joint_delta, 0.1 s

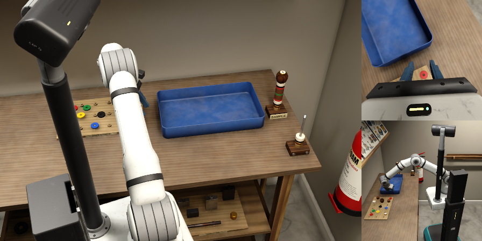R joints -85 52 75 -27 70 -48, 206 594 103, 41 -27 -87, -55 -83 0, 42. Torso joints 551. Base. Camera -71 -582 1138, 25 69 -68, 93 -36 -2

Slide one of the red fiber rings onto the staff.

R478539460509508515500 B500500500
